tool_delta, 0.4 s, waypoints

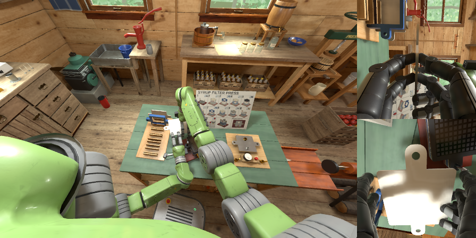R 30 655 440, 0 100 0, 20 0 -98, 126, tips 19 -74 147, 18 74 147, -18 74 147, -18 -74 147. L -19 663 373, -19 0 98, 0 -100 0, 0, tips 19 7 145, 18 -6 145, -18 -6 146, -18 6 146. Base. Camera 838, 0 80 60, 100 0 0

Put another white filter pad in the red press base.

R500500501500500500500t500501501i500499500m500499500r500500500 L500500500500500500500t500468477i500543462m500545463r500454461 B500500500
